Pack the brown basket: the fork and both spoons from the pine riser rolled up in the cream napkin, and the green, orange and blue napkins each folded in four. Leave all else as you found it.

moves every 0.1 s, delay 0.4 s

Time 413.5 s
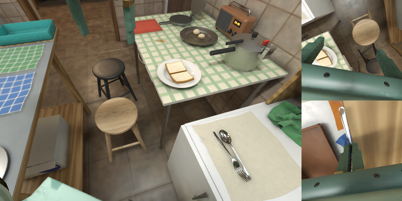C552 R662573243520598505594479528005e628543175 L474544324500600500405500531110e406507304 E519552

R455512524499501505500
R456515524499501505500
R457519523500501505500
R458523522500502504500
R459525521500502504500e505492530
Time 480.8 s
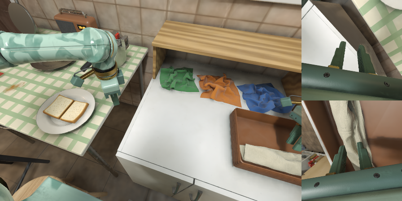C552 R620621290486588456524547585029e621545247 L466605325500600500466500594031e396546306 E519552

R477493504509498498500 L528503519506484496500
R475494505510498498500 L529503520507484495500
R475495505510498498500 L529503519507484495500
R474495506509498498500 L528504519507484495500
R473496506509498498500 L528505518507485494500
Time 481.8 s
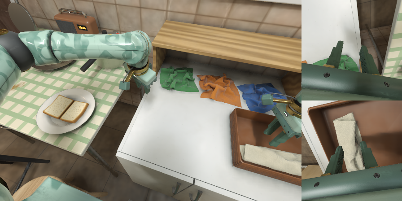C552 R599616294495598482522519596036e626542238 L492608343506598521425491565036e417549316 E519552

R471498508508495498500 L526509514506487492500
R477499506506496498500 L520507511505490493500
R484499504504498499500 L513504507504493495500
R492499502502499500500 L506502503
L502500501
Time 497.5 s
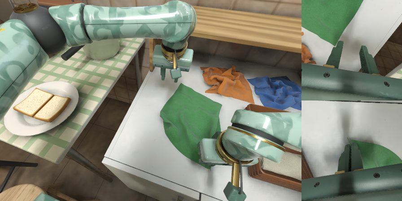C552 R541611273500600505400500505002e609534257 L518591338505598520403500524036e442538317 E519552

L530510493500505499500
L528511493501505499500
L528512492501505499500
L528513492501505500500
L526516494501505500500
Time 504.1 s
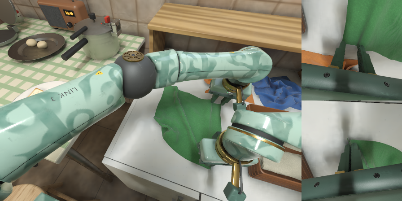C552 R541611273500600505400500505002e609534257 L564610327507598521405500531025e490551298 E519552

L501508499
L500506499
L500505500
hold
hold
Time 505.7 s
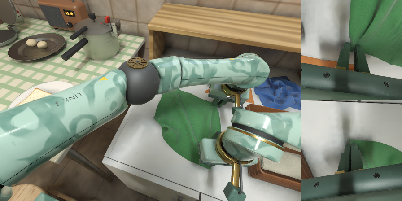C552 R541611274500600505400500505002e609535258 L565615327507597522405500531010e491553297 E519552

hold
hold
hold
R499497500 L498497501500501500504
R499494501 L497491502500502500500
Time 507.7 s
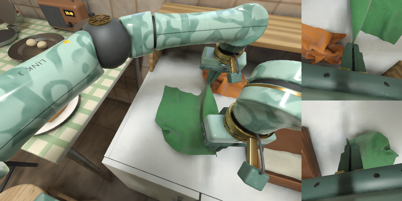C552 R538590278500600505400500501002e608522256 L551589336506597523403500524002e477539308 E519552

R502469505 L491469506502493500500
R505468505501498500500 L492467506502493500500
R506467504501497500500 L493467505501494500500
R507468504501497500500 L494467504501494500500
R508468504502497499500 L495468504502494500500
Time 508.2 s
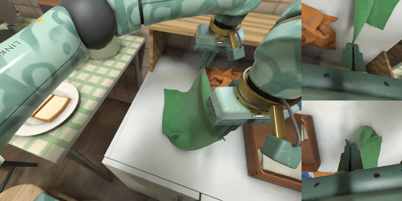C552 R537574281499600505400500496002e606513254 L543574341503596526400500509002e471529310 E519552

R509470503502497499500 L496469503502495500500
R508472502501497500500 L497472502502495500500
R506479501501498500500 L499479501502496500500
R504486501501499500500 L500486501
L500493500501499500500
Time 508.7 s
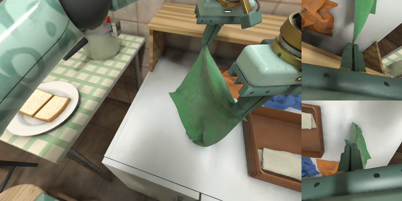C552 R541559283499600507400500491002e607505248 L540559343500596529400500499002e471519308 E519552

R501498500
hold
hold
L499499500
hold
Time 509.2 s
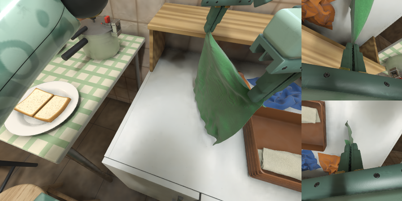C552 R543549284499600509401500488002e608501244 L540549344498595531400500493002e473514305 E519552

hold
hold
hold
hold
hold
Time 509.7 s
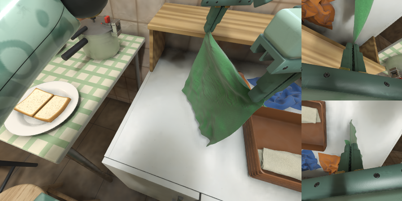C552 R544549284499600509401500488002e608501244 L540549344498595531400500493002e473514305 E519552

hold
hold
hold
hold
hold
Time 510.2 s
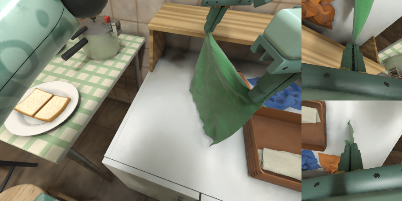C552 R544549284499600509401500488002e608501244 L540549344498595531400500493002e473514305 E519552

hold
hold
hold
L500499499
hold
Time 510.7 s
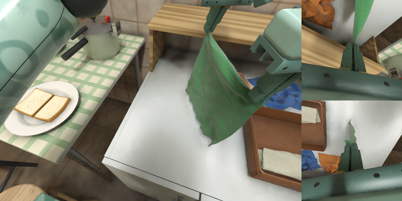C552 R544549284499600509401500488002e608501244 L540549344498595531400500493002e473514305 E519552

hold
hold
hold
hold
hold
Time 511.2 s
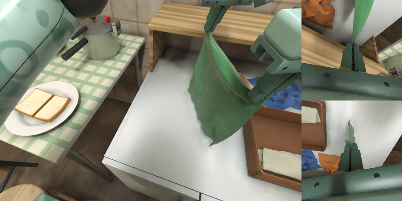C552 R544549284499600509401500488002e608501244 L540549344498595531400500493002e473514305 E519552

hold
hold
hold
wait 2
R503499498 L504500499
R507500497 L508500499
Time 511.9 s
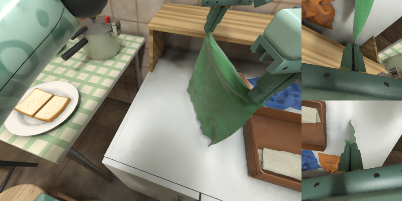C552 R544549284499600509401500488002e608501244 L540549344498595531400500493002e473514305 E519552

R510500496 L510500498499500500500
R511500496499499500500 L510500498
R510501496 L510500498
R509502496499500500500 L509501498500500500500
R503505496 L503504499499500500500
R497507497498500499500 L496506499
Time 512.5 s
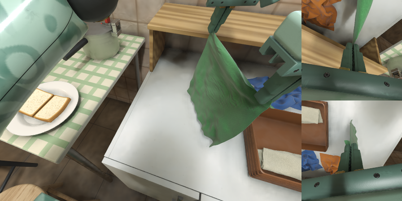C552 R547549283499600509401500488002e609502242 L543549344498595530400500493002e477514303 E519552

R491507499 L491507500499500500500
R489506499 L488507499
R488507498499500500500 L487507499499500500500
R487508498 L486508499
R485510498499500500500 L485510499499500500500
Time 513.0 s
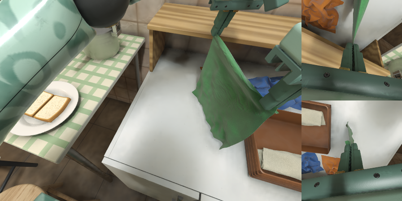C552 R549552282500600506401500488002e611503240 L545552343498596529400500493002e480516301 E519552

R484511498499500500500 L484511498499500500500
R483511498 L483511498
R483511498499500500500 L483511498499500500500
R483512498 L483512498
R483513498499500500500 L483513498499499500500
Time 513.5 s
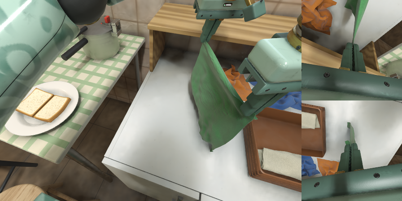C552 R542557281500600505401500488002e608504246 L538556343498596527400500494002e471517307 E519552

R483513498498500500500 L482514499499499500500
R483513498 L482514499498500500500
R483514498 L483514498
R483514498499501500500 L483514498499500500500
R483514498498501500500 L483514499499500500500
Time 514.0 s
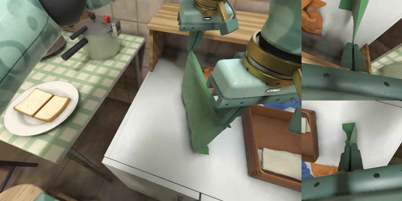C552 R533563281500600503401501488002e602506254 L529563342498597526400500493002e460520312 E519552

R483514499 L483514499
R484514499 L484514498499500500500
R485514498 L484513498499500500500
R486513498500501500500 L485512498
R486512498 L486512499499500500500
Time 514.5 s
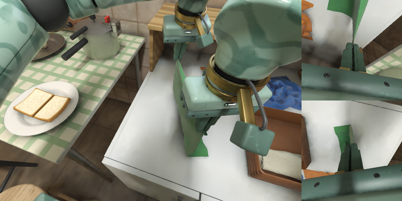C552 R524571280501600500401501489002e595510261 L520571342499597523400500493002e450524315 E519552

R486511498 L487512499
R487511499 L487512499499500500500
R487512499 L487512499
R487512498500501501500 L487512498499500500500
R487512498 L487512498
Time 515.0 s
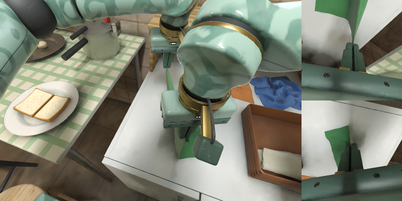C552 R516578280501600500400501490002e588514267 L512578341499598522400500494002e441528316 E519552

R487512499 L487512499499499500500
R489511499500500500500 L489510499
R491508499 L491508499499500500500
R495504498 L495504498
L498501499
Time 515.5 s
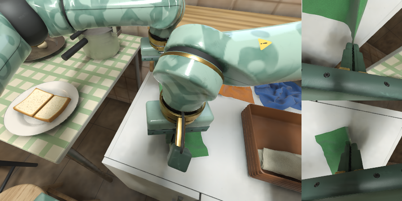C552 R509585279500600500400500491002e582518272 L505585341499598520400500493002e434532317 E519552

hold
hold
hold
hold
hold
R503500500 L505499499
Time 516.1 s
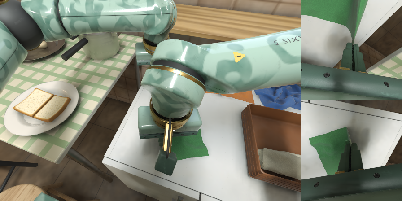C552 R506588279500600500400500491002e578520274 L502588340499598519400500493002e430534317 E519552

R506500501 L512500499
R509501502 L516500498
R510501502 L517501498499501500500
R510502502 L518501498
R511503502 L518502498
R512504502 L518502498
R512504501 L518503499
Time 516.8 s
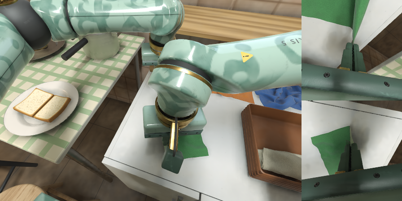C552 R509588280500600500400500491002e580520273 L507588340499598519400500493002e434534317 E519552

R512504501 L518504499500501500500
R512505501 L517504499499501500500
R513506502 L517505500
R514507501 L516506500
R515508500 L516508500500501500500
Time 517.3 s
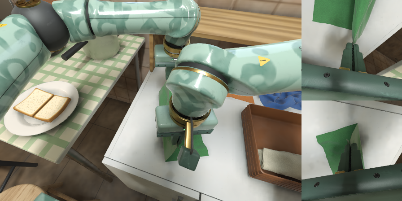C552 R514590281500600500400500491002e585521271 L516590339499598518400500494002e444535317 E519552

R514509500 L515509501
R513510500 L514510501500501500500
R513511500 L513511501
R512512500 L512512500499501499500
R511512500 L511512500
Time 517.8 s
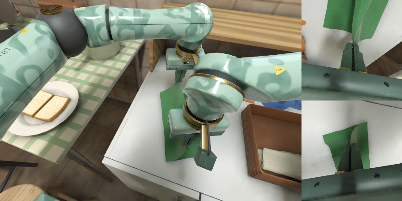C552 R522594282500600500400500491002e591522268 L525593340499599517400500495002e453538316 E519552

R509511500 L509512500
R508511500 L508511500500500500500
R507510500 L507511500
R506510500 L507510500499500500500
R505511499 L506511500
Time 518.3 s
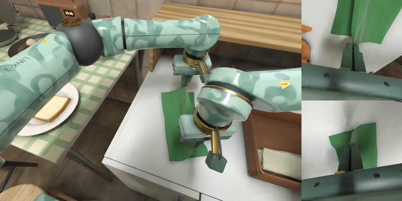C552 R529601282500600500400500491002e597526266 L532600340500599515400500497002e461542314 E519552

R504511500 L505511500
R504511500 L505512500
R504511500 L505511500
R503510499 L503510500
R502508499 L502507500
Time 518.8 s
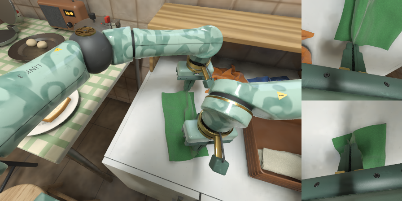C552 R532607283500600500400500491002e599529265 L536606341499599514400500497002e466546313 E519552

R501506499 L501506500
R501505500 L501505499
R501503500 L501503499
hold
hold
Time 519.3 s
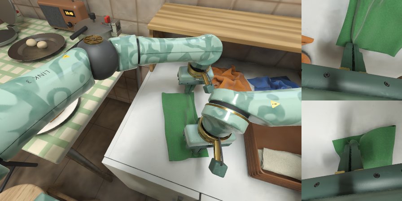C552 R534612283500600500400500491002e600532265 L538612341500599514400500497002e469550311 E519552

hold
R500502499 L499501500
R501503499 L499503500
R502504500 L499504500
R502505500 L500504499
hold
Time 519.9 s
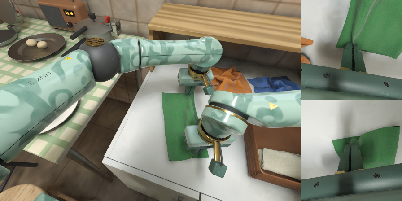C552 R534614283500600500400500491002e600533265 L538613341500599514400500497002e469551311 E519552

R501503499 L500502500499500500500
hold
R501503499
R502503499499500500540 L501502500500500500530
R508503500 L505502500
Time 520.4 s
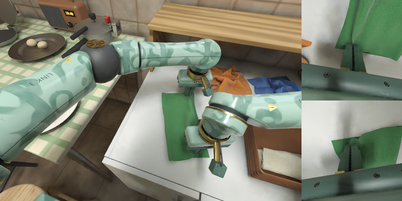C552 R535615283500600501400500491002e601534265 L538615341500599515400500497002e469552311 E519552

R512501501 L509501500
R513501500 L509500499
R509501500 L507500500
R505501500 L504500500500500500500
hold
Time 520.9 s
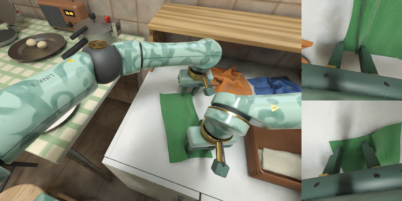C552 R536615283500600500400500491042e602534264 L539615341500599514400500497032e470552310 E519552

hold
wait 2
R500498500 L500499500500500500495
R500494500 L499497500
R500491500 L499496500500500500495
R500490499 L498496499
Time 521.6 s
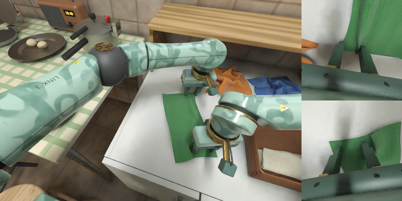C552 R540615283500600500400500491042e604534262 L542615341499599513400500497032e474552308 E519552

R500490499500501500500 L497497499500500500495
R500491500500502500500 L496498500
R501490500500504500500 L494499500500500500496
R502489500500506500500 L493499499
R503489500500509500500 L491499498
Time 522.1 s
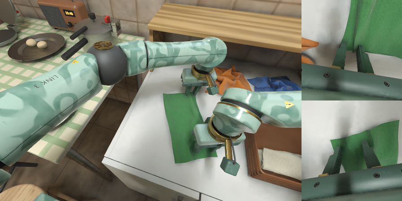C552 R540612283500600500400500491042e605532261 L541614341499599513400500497022e473551309 E519552

R503490500500511500500 L491499498
R503491500500511499500 L493500499
R503491500500510499500 L495500500
R502492500500508500500 L497500499
R502494500500506500500 L499501499
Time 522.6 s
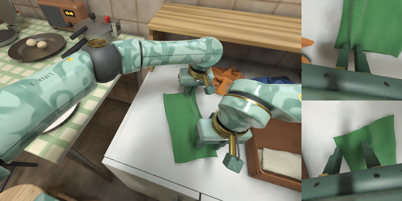C552 R541607284500600500400500500042e606529259 L538613341499599513400500497013e469551311 E519552

R502495500500505500500 L499503499
R501495500500504500500 L500504500
L500502500
R500498500500501500500
hold
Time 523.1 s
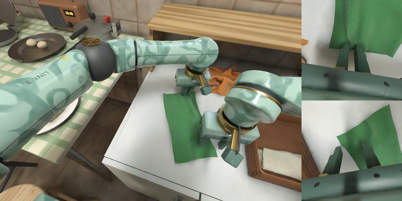C552 R542603284500600500401500517042e607527258 L536614341499599513400500497013e467551312 E519552

hold
L504500500501500500525
L508500500
R500500499 L508500500500500500500
L505500500
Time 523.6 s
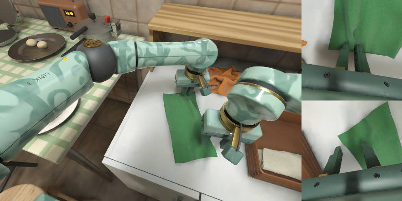C552 R543601284500600500402500521042e608527257 L536615341499599513400500497013e467552311 E519552

hold
L501500499
hold
hold
L500496500500500500495
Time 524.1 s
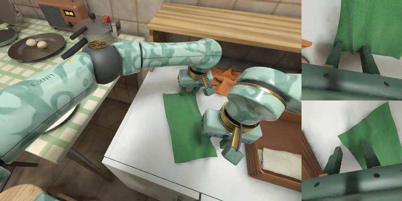C552 R543602284500600500402500521042e608527257 L538615341499599514400500497038e470552310 E519552

L500491500
L499488499500500500495
L497489499
L494494499500500500495
L491499499
L492502499500500500495
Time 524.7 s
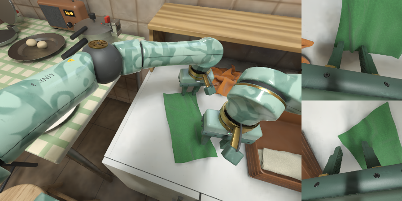C552 R543602284500600500402500521042e608527257 L539614341499599513400500497033e471551310 E519552

L495504499
L496505499
L496505500
L497505500
L498504499
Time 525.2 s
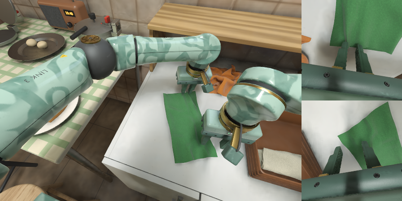C552 R543602284500600500402500521042e608527257 L536611341499599514400500497017e467550312 E519552

L498504499
L499503499
L499502499
hold
hold
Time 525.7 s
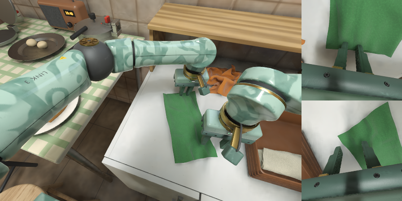C552 R543602284500600500402500521042e608527257 L534614341499599513400500497017e465552312 E519552

hold
R499500500500501500508 L499494500500501500500
R499499501500503500500 L497487500500503500500
R499499502500506500500 L494479500499506499500
R499499504500509500500 L491476499499509500500
R498500507500512500500 L485477499498513501500
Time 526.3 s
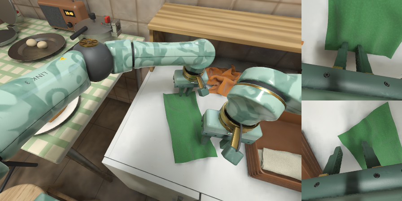C552 R543602284500600500402500521042e608527257 L534615341499599514400500497017e465552312 E519552

R497501509500514500500 L480480500498516501500
R497501509500514500500 L476485501498517501500
R497500510500514499500 L475487501498517501500
R497500510500514499500 L475489501498517502500
R496501510501514500500 L475490501498518502500
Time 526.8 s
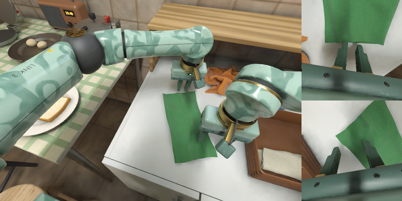C552 R542602286500600500406500534050e607528258 L530605340501599512401500511017e459547315 E519552

R497501510501513500500 L476492501498518502500
R497501510500513500500 L477493500498517502500
R496501510500513500500 L478493500498517502500
R496501509500513500500 L479493500499518501500
R495501509500513500500 L481493500499518501500
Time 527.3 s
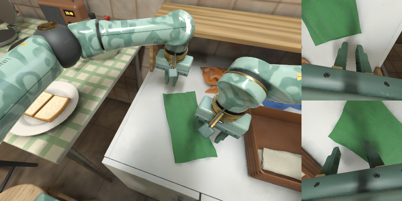C552 R541602291500600500418500557050e604530261 L517599341502600508409499542017e445546317 E519552

R495501510501513500500 L483493499499517502500
R494502510501514500500 L484494499499517502500
R494502510500514500500 L484494499499517502500
R493503510500514500500 L485495499498517501500
R493503511500514500500 L485495500498518501500
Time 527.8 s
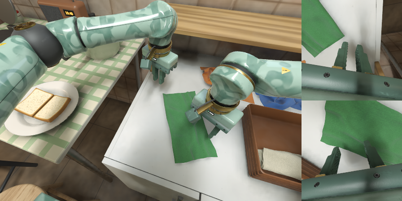C552 R539603296500600499432501573050e601532264 L507595342503600506425498566017e435546317 E519552

R492503511501514500500 L486495499499518501500
R492503510501514500500 L486495499499517501500
R492503509500514500500 L487495499499517501500
R494504509500512500500 L488496499499517501500
R495505508500511500500 L490496498499518501500
